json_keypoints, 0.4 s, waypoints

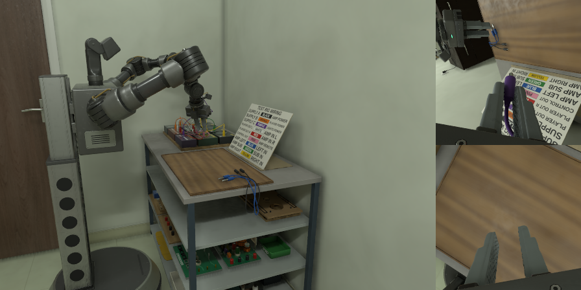R 508 -97 192, 24 27 -93, 66 -75 -4, 25. L 565 201 349, 4 -79 -61, 46 56 -69, 12. Base. Camera 39 -1516 501, 35 90 -26, 93 -36 0
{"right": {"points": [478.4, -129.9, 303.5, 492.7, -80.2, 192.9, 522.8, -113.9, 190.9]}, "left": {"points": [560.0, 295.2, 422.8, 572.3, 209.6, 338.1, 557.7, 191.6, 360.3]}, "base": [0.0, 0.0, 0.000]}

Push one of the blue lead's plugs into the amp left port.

{"right": {"points": [502.0, -224.5, 261.4, 509.4, -187.4, 145.3, 532.5, -226.2, 143.1]}, "left": {"points": [542.6, 386.3, 452.9, 567.5, 319.4, 355.9, 555.3, 305.8, 364.2]}, "base": [-0.1, 0.0, 0.000]}
